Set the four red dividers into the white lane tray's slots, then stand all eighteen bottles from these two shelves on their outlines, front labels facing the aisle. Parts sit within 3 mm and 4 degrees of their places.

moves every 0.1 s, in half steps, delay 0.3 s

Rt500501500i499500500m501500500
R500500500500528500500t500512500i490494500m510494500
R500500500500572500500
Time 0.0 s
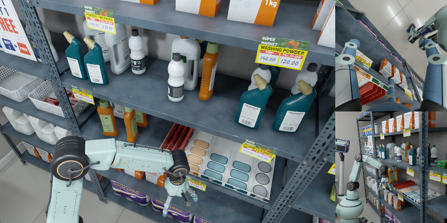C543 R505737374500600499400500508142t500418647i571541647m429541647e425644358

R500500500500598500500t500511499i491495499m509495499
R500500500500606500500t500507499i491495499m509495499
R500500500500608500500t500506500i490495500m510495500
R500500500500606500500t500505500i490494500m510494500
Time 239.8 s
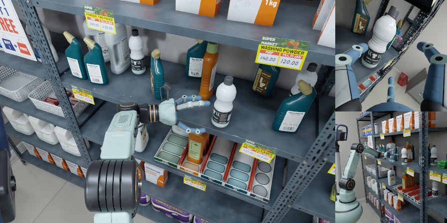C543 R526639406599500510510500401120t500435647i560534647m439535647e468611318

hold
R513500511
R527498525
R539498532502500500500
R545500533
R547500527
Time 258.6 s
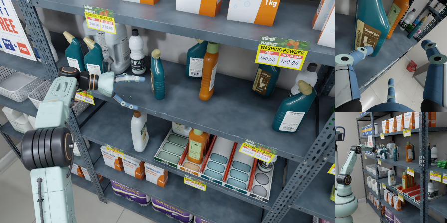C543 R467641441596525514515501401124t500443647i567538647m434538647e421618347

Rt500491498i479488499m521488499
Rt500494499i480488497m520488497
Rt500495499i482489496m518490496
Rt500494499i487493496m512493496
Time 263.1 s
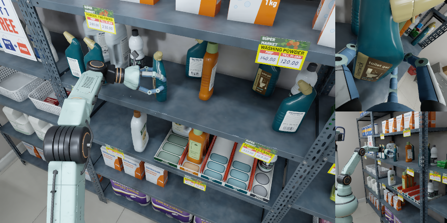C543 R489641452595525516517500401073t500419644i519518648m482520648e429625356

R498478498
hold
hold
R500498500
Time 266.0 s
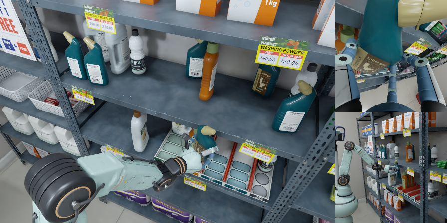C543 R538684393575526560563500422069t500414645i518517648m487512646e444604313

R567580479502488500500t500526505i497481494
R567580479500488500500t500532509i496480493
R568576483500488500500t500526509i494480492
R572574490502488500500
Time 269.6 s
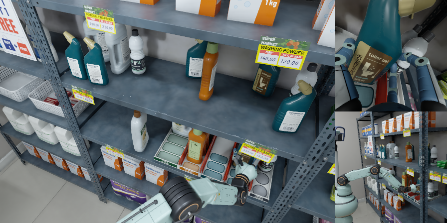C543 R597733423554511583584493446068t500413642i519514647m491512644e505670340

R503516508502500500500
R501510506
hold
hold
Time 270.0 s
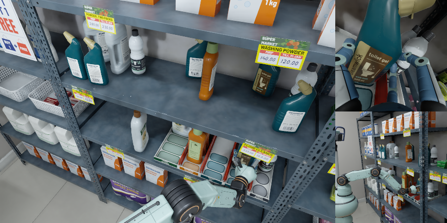C543 R598735424555506583583490446068t500413642i519514647m491512644e506675341

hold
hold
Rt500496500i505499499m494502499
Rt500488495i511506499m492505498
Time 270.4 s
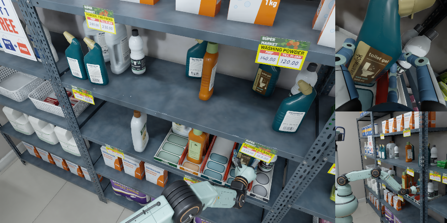C543 R598736425555505583583490446068t500413642i519514647m491512644e506677341

Rt500486493i510505499m491504499
Rt500483489i511507500m490505499
R500506498t500490494i506503500m485506502
Rt500496498i503500501m487504503
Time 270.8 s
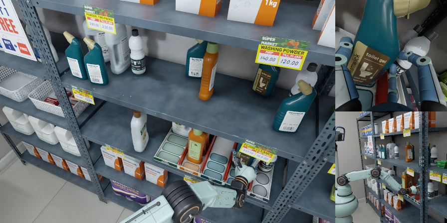C543 R598736425555505584584491446080t500405639i525516646m486514643e506677341

R500502500t500502502i500498501m489502504
Rm487501504
Rt500502502m486500503
Rm486499502
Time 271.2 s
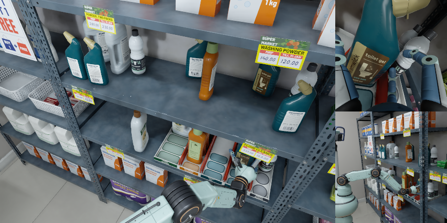C543 R598736425555505584584491446102t500392632i532520646m474519645e506677341

Rt500502501m490497500
Rt500502501m496496498
R500508500500500502500m501497497
R500508502497500508500m504500497
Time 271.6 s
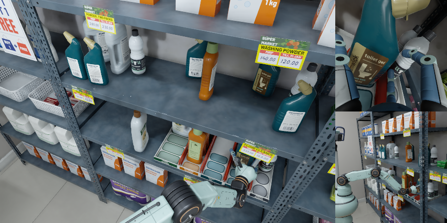C543 R598735425555505584584490446106t500395634i531518647m464520649e506676341

R502508504492500515500m506502497
R501506506488502521500t500499500m507503497
R503504506485502523500m505502498
R503502506488502519500m501501500
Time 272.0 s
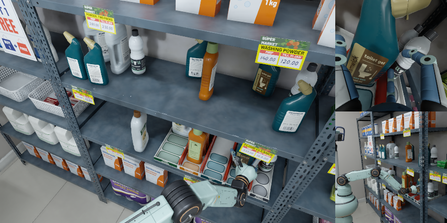C543 R599736425554509584584492447101t500397635i531518647m469518646e506676341

R504500504493502513500t500502501m497499502
R502498502495500508500m495498503
hold
hold
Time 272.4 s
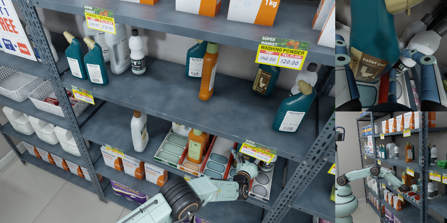C543 R599737426553525581584499446100t500396635i531518647m474520644e505672341

Rt500499500
Ri492495500m509494501
Ri488493500m511493501
Rt500502501i488493500m511493500
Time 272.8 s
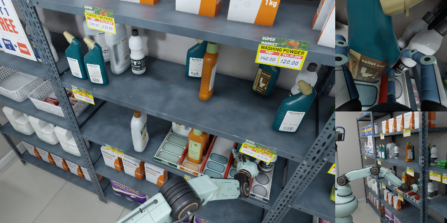C543 R600737426552527581584500446100t500397636i531518647m469519646e504671341

hold
Rt500501500
Rt500496497m503497499
Rt500493495m505496499
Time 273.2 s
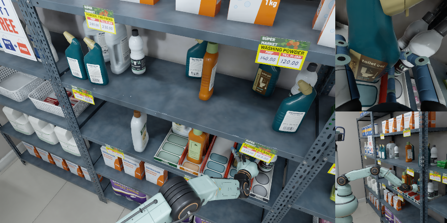C543 R599737426552527581584500446084t500398636i520512647m479512647e504671341

Rt500495496m506495498
Rt500501501
Rt500505504
Rm502496498
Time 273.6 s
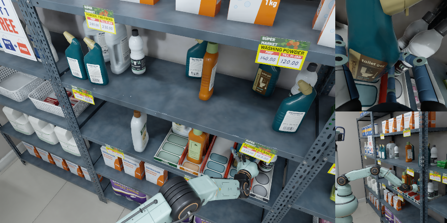C543 R600737426552527581584500446083t500393632i518510647m482511647e505671341

Rm500497498
Rt500499499m498498498
Rt500511507m497498499
Rt500520511m497498500
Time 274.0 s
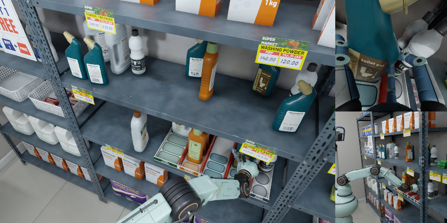C543 R600737426552527581584500446080t500396635i518510647m484510646e505671341

Rm497499501
Rm498497501
Ri501497499m500493501
Ri501494498m502489500
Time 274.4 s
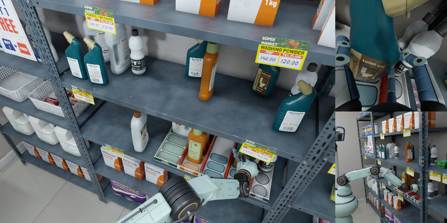C543 R599737426552527581584500446078t500404640i518512647m481513646e504671341

Ri501492497m504486499
hold
hold
hold
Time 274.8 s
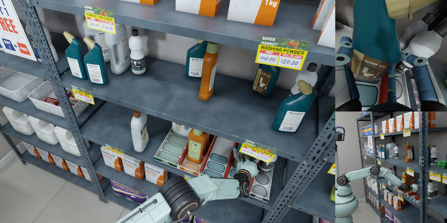C543 R599737426552527581584500446077t500406641i519513647m481513648e504671341

hold
Rt500521507i497499500m498498497
Rt500524508i495498500m494498498
Rt500528508i494496500m490497498
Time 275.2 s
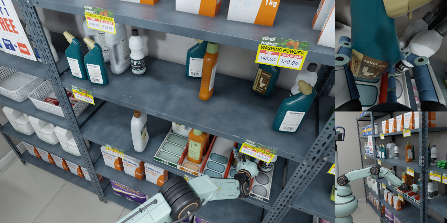C543 R599737426552527581584500446077t500405640i520511646m483512649e504671341

Rt500534507i494490499m492491497
Rt500539506i495483497m496484496
Ri495479493m499483495
hold
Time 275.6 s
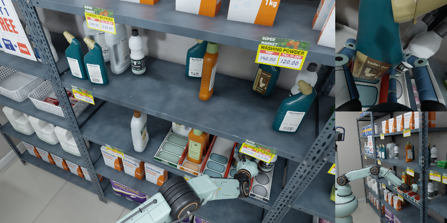C543 R599736426552526581584500446076t500416644i517518648m478518648e504671341

R502508498
hold
Rt500504503i503484497
Rt500505504i502483495
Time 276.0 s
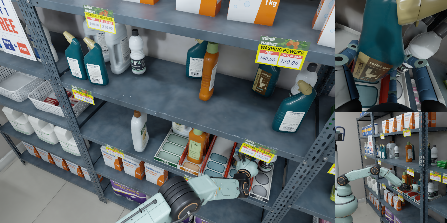C543 R599736426552526581584500446075t500421644i516520648m476520647e504670341

Rt500510506i501482495
Rt500517508i498481494
Rt500524510i497481495
Rt500534510i496480495
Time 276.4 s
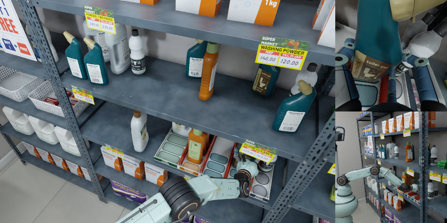C543 R599736426552527581584500446077t500411642i518515646m478516645e504671341

hold
hold
Rt500519504i500493500
Rt500521503i500488498
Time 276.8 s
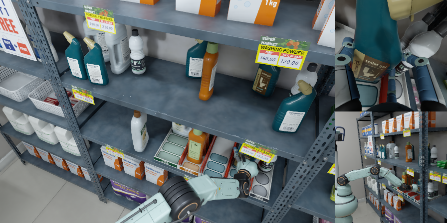C543 R599736426552527581584500446077t500411643i518514647m478515645e504671341

Rt500524504i500483497
Rt500532506i499481496
Rt500530507i497480494
Rt500524508i495479493
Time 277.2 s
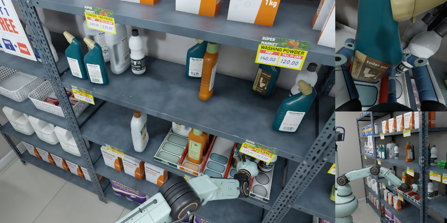C543 R599736426552527581584500446075t500414642i518516647m478516646e504671341

hold
hold
R502498500
R502492500
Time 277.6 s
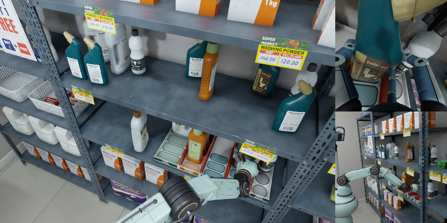C543 R599736426552527581584500446075t500415642i518515647m477516646e504671341

R502492500
hold
hold
hold
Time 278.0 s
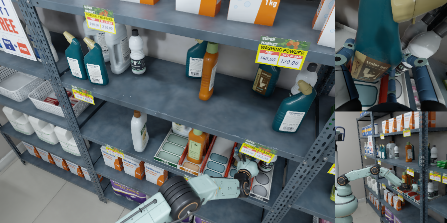C543 R599736426552527581584500446075t500414642i517515647m477516646e504670341

hold
hold
hold
R498496498
R498496500500498500500
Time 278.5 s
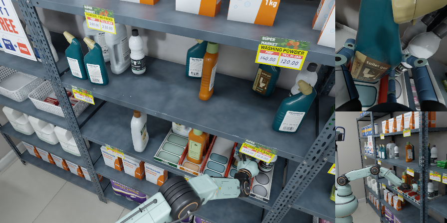C543 R600736426552527581584499446075t500415642i516516647m476516646e504670341

R498494500500496498500
R498494500498496496500
R498498500496494496500
R496500502498494496500
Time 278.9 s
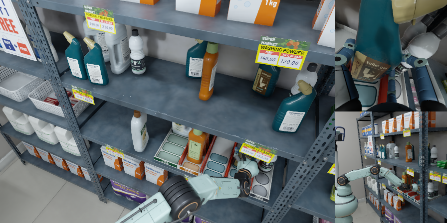C543 R599735426552527581584499446075t500415642i516516647m476516646e504670341

R496500500500496498500
hold
hold
Rt500496500i510506500m492504500
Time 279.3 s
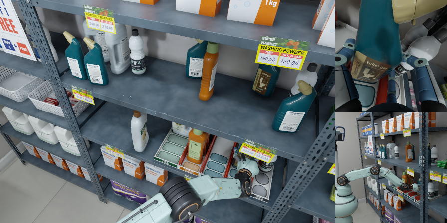C543 R599735427550526583586494450075t500414642i516516647m475516646e505670340

Rt500488495i511506499m487507499
Rt500488494i510503498m487507499
Rt500484490i512504499m490506500
Rt500491496i510503501m499501501
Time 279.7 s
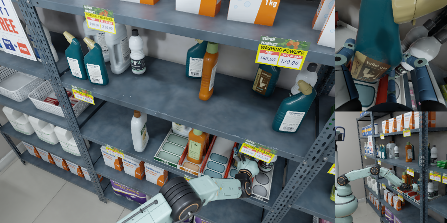C543 R599735427549526583587494450077t500413642i516516647m475517646e505670340

Rt500498500i508501501m503498501
Rt500501502i504499501m504497501
R500500500t500504502i501498500
Rt500503501
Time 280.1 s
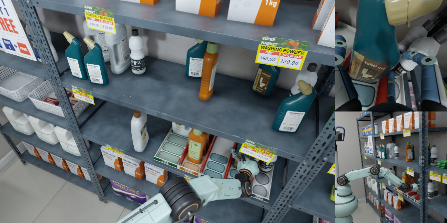C543 R599735427549526583587494450108t500396634i530522646m462523646e505670340

Rt500504502i500499500m501499500
hold
Rt500500501m500499500
Rt500499500
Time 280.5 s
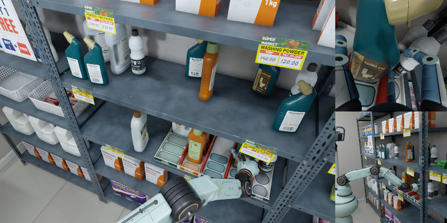C543 R599735427549526583587495450104t500399637i534521646m465521646e505670340

hold
R496500485
R488500464
R475496449
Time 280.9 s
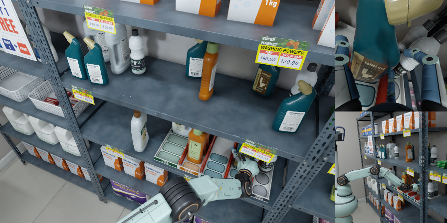C543 R599735427549526583587495450103t500400638i534520646m466520646e505670340

R464492444
R450480446500502500500
R433466450500504500500
R420452457500506500500
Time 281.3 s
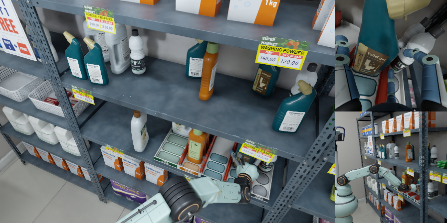C543 R596735420549526583587495450103t500400638i534520646m466520646e504664337

R415442465500506502500
R415438469500506502500
R417436471500508500500
R418434475500508500500
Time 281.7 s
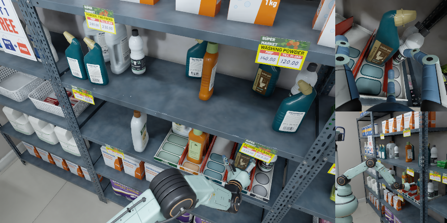C543 R582728409552526582585495448103t500400638i534520646m466520646e497647334

R418430477500506502500
R422428479500506502500
R426424482500506502500
R427422484500506502500
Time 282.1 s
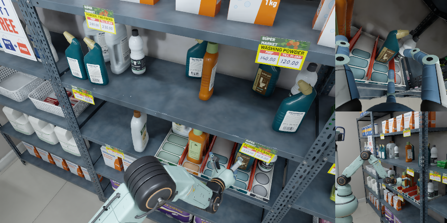C543 R563714402556526578582495443103t500400638i534520646m466520646e483628330

R427420484502508500500
R429420484502508500500
R430418482500506502500
R432418482500506502500
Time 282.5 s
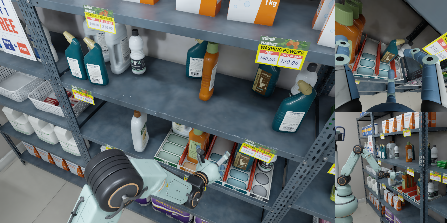C543 R547698398560527576579496439103t500400638i534520646m466520646e464613322

R432420482502506502500
R432422482502506502500
R430422480500508500500
R432426480500506500500
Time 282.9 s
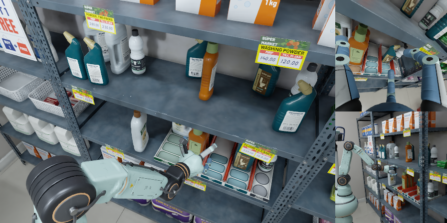C543 R533682394564526573576497435103t500400638i534520646m466520646e443603310

R438432479500504502500
R444440480500504502500
R452454481500504500500
R458462481500504500500
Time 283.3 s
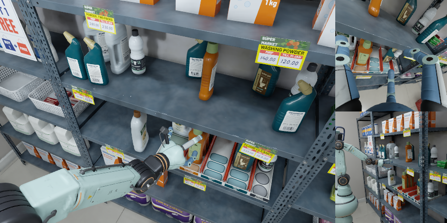C543 R516663389568526569572498430103t500400638i534520646m466520646e424600292

R460466482500504500500
R456468479
R452472475500504502500
R445474466
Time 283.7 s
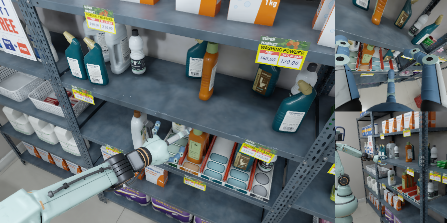C543 R504652385570526567570499428103t500400638i534520646m466520646e416602277

R436476457500502500500
R440484457500502500500
R456494465
R474498479
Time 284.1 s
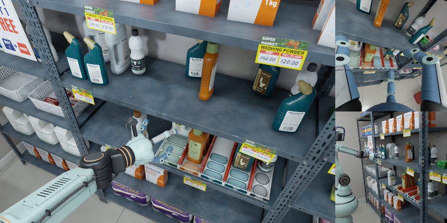C543 R493645379571526566568499427103t500400638i534520646m466520646e413606262

R491500493
hold
hold
hold
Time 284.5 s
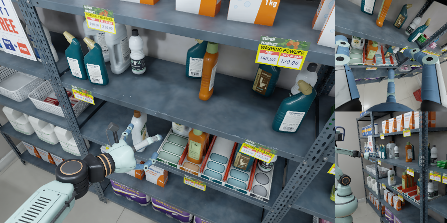C543 R483642371572525565567499426103t500400638i534520646m466520646e418612248

R500500500
B502496500
B504490500
B506484500
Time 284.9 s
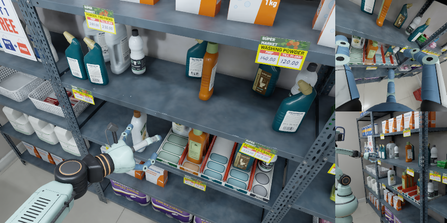C543 R483643371572525565567499426103t500400638i534520646m466520646e418612248

B507480500
B509477500
B510473500
B512470500
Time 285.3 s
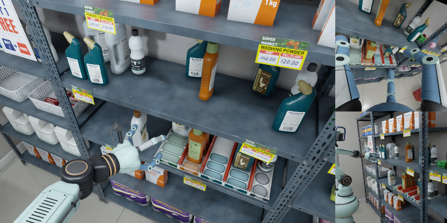C543 R488642371572525565567499426103t500400638i534520646m466520646e422612248

B513468500
B513465500
B513464500
B514463500
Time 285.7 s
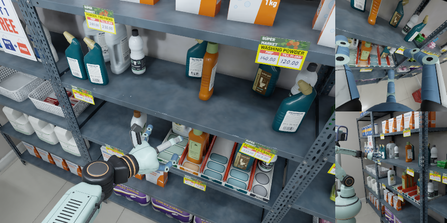C543 R501642370572525565567499426103t500400638i534520646m466520646e434612247

B514464500
B513465500
B513466500
B512468500
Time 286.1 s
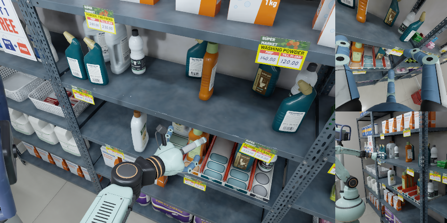C543 R519642369572525565567500426103t500400638i534520646m466520646e451612246

B511471500
B510474500
B508478500
B507483500
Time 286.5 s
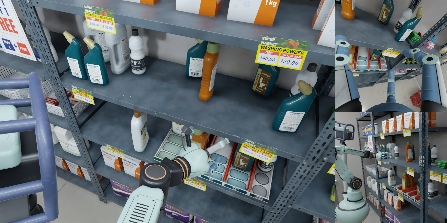C543 R535643368572525565567500426103t500400638i534520646m466520646e467612245

B505487500
B503492500
hold
hold
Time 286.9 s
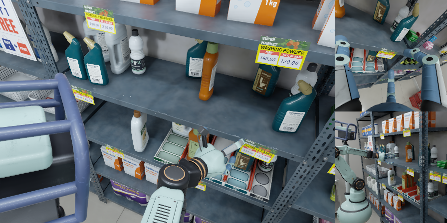C543 R544643368572525565567500426103t500400638i534520646m466520646e478612244

hold
hold
hold
hold
